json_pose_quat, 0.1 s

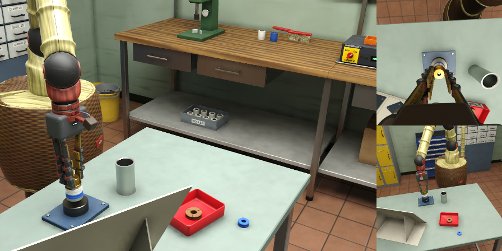R 330 -482 120, 1 0 -100, 35 94 0, 29. Camera 789 -1364 704, -17 89 -42, 98 19 2
{"arm": {"position": [0.330, -0.482, 0.120], "rotation": [0.003, 0.175, 0.984, 0.000], "gripper": 0.029}}

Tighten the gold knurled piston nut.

{"arm": {"position": [0.329, -0.482, 0.121], "rotation": [0.003, 0.199, 0.980, -0.003], "gripper": 0.044}}
